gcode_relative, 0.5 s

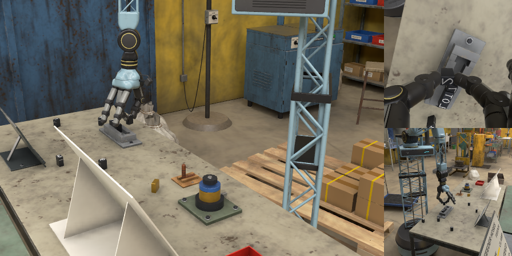R 548 232 97, 2 6 -100, 35 93 6, 16, tips 0 -22 175, 30 100 175, 0 18 177, -30 100 175. Camera -113 1720 651, 25 -90 -35, -96 -27 0

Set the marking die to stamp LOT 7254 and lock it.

G91 G1 X28.7 Y7.8 Z-17.7 A0.3 B-0.2 C-16.6 S1.3
